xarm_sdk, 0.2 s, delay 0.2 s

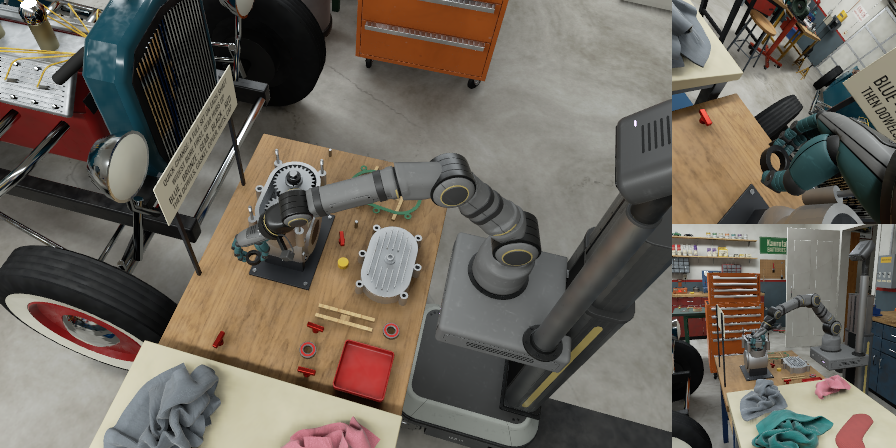R 630 185 936, 1 0 -100, 98 19 1, 28, tips 13 18 104, 21 59 105, 5 59 105. Base. Camera 270 761 2028, 15 -54 -83, -96 -28 1
arm.set_servo_cartesian([630.1, 184.5, 935.9, 179.6, 0.1, 100.9])
arm.set_gripper_position(300)
arm.move_thumb(13.1, 17.8, 104.2)
arm.move_index(20.6, 58.5, 105.3)
arm.move_middle(4.9, 59.3, 105.3)
base.move(0.0, 0.0, 0.0)

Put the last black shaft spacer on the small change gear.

arm.set_servo_cartesian([610.3, 111.3, 1011.4, 180.2, -0.1, 94.7])
arm.set_gripper_position(146)
arm.move_thumb(13.7, 33.9, 100.6)
arm.move_index(19.3, 50.4, 103.5)
arm.move_middle(4.9, 51.2, 102.9)
base.move(0.1, 0.1, 0.0)
